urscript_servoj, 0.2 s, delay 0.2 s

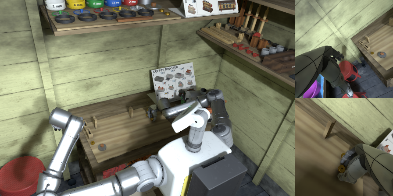R joints 73 58 -91 108 39 -58 87, 701 -203 30, 0 0 -100, 100 -1 0, 34, tips 14 25 135, 26 76 136, 7 76 135, -11 43 71. L joints 9 85 26 129 84 -92 39, 483 470 321, 0 0 -100, -100 0 0, 104, tips 9 10 133, 25 -112 135, 7 -113 135, -11 -113 131. Torso joints 654. Base. Camera -462 582 1202, 69 -43 -58, -49 -87 7
servoj([1.2685, 1.0090, -1.5898, 1.8768, 0.6862, -1.0061, 1.5164]) # right
rq_move(171) # right
set_thumb([0.014, 0.025, 0.135]) # right
set_index([0.026, 0.076, 0.136]) # right
set_middle([0.007, 0.076, 0.135]) # right
set_ring([-0.011, 0.043, 0.071]) # right
servoj([0.1643, 1.4888, 0.4524, 2.2551, 1.4698, -1.6023, 0.6874]) # left
rq_move(0) # left
set_thumb([0.009, 0.010, 0.133]) # left
set_index([0.025, -0.112, 0.135]) # left
set_middle([0.007, -0.113, 0.135]) # left
set_ring([-0.011, -0.113, 0.131]) # left
set_torso([0.654])
set_base([0.000, 0.000, 0.0000])

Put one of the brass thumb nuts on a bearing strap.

servoj([1.2601, 1.0056, -1.5898, 1.8721, 0.6766, -1.0026, 1.5194]) # right
rq_move(184) # right
set_thumb([0.015, 0.031, 0.135]) # right
set_index([0.026, 0.071, 0.136]) # right
set_middle([0.007, 0.072, 0.135]) # right
set_ring([-0.011, 0.044, 0.071]) # right
set_base([0.000, 0.000, -0.0001])
